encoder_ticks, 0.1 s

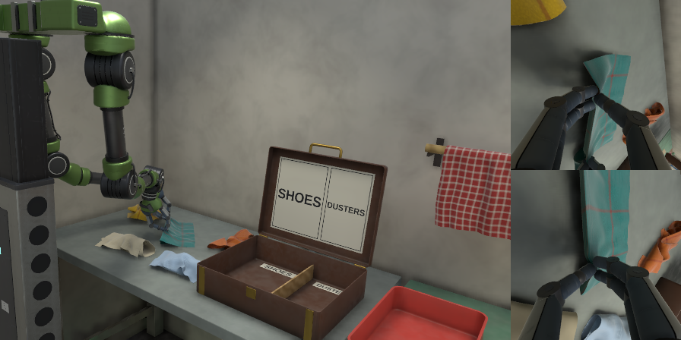R joints -30 2 85 10 -90 74, 456 -62 842, 35 -35 -87, 62 -61 49, 0, tips 0 -9 144, 12 4 145, -12 4 146. L joints -8 2 74 76 -36 92, 570 51 841, 35 -35 -87, 61 -62 49, 0, tips 0 6 146, 12 -6 147, -12 -7 147. Torso joints 756. Base. Camera -783 -1378 1532, 80 56 -23, 58 -81 5
1711,2071,3020,2162,1021,2894,0,0,-9,144,12,4,145,-12,4,146,1962,2066,2886,2909,1636,3097,0,0,6,146,12,-6,147,-12,-7,147,756,0,0,2048

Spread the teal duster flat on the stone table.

1676,2066,2994,2150,1060,2925,0,0,0,140,12,-2,142,-12,-5,143,1988,2052,2860,2991,1619,3002,0,0,-9,139,12,6,142,-12,4,142,756,0,0,2048
